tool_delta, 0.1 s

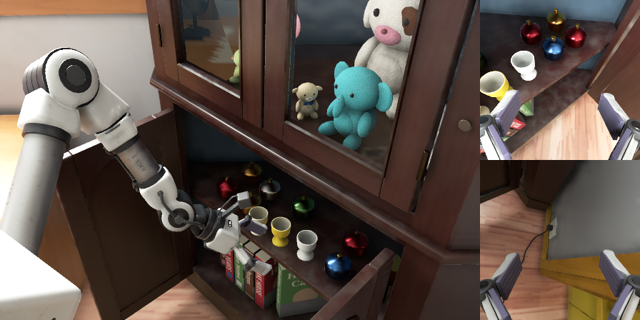R 310 792 138, 28 71 64, 90 -43 9, 96. L 43 753 654, 82 58 3, 4 0 -100, 96. Camera 867, -1 62 79, 100 2 0

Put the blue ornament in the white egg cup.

R489492514 L500500500
